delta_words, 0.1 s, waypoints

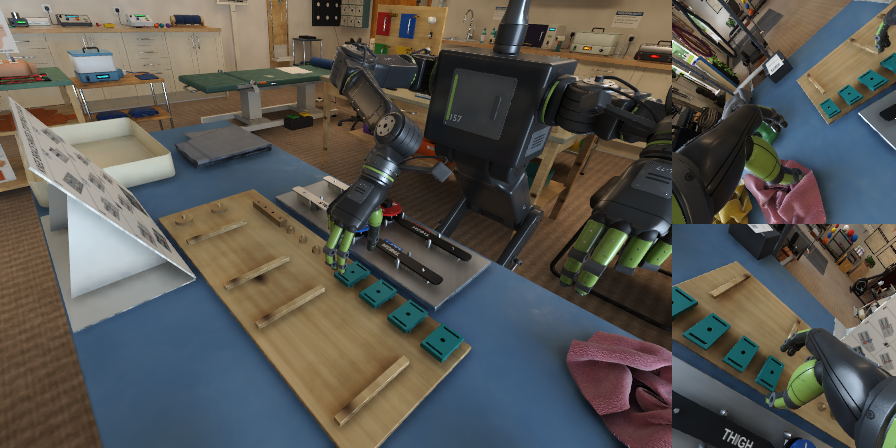R 52 378 479, 1 100 0, -71 1 -71, 71, tips 15 4 124, 24 90 125, 6 90 125, -10 40 66, -21 39 60. L 328 260 323, 1 100 0, 75 -1 66, 71, tips 15 -4 125, 24 -89 125, 6 -90 126, -10 -40 66, -21 -39 60. Base. Camera 440, 2 55 84, 100 -4 0

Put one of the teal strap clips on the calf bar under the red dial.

R left 3 down 15 near 4 cw 4 tipleft 1 close 1t500500499i500500500m500500500r500500500l500500500 L right 1 away 1 tipaway 0t500500500i500500500m500501500r500501500l501500499 B500500500
